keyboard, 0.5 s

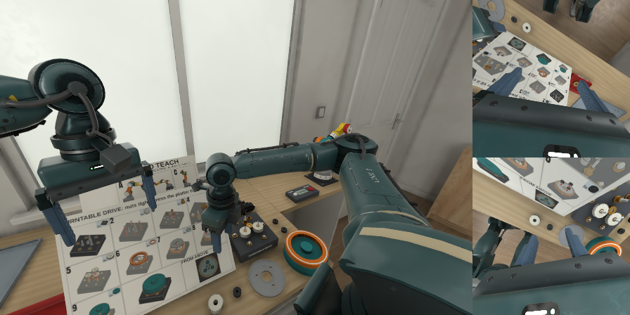R -36 386 338, 0 100 1, 40 -1 92, 54. L -210 216 234, 0 100 0, -74 0 -68, 110. Base. Camera 572, 0 40 91, 100 0 0

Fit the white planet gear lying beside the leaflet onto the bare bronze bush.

R> a19 f103 s52 q18
